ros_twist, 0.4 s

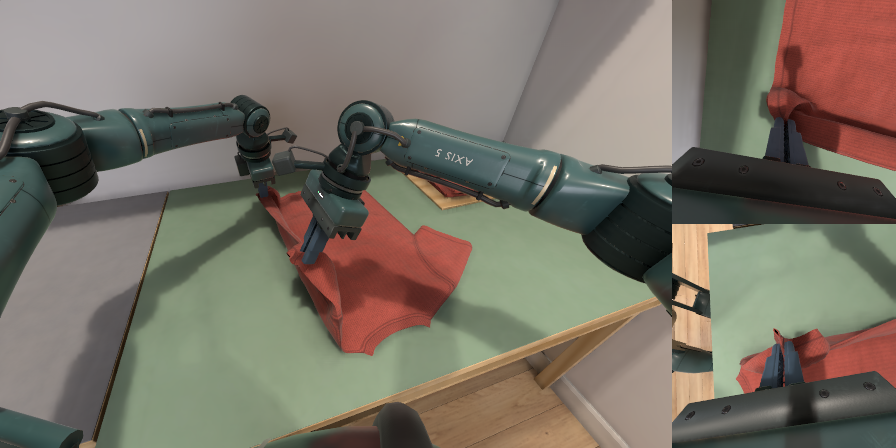R 407 121 125, -24 36 -90, 80 60 2, 4. L 648 312 71, 25 15 -96, -77 -56 -29, 3. Base. Head 11 39. Camera 113 17 436, 76 15 -63, 20 -98 0

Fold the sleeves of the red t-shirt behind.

right_twist: {linear: {x: 0.064, y: -0.085, z: -0.030}, angular: {x: 0.19, y: 0.13, z: 0.00}}
right_gripper: {position: 0.006}
left_twist: {linear: {x: 0.029, y: -0.039, z: -0.013}, angular: {x: 0.25, y: -0.04, z: 0.02}}
left_gripper: {position: 0.000}
cmd_vel: {linear: {x: 0.000, y: 0.000}, angular: {z: 0.000}}
head: {pan: 0.00, tilt: 0.00}
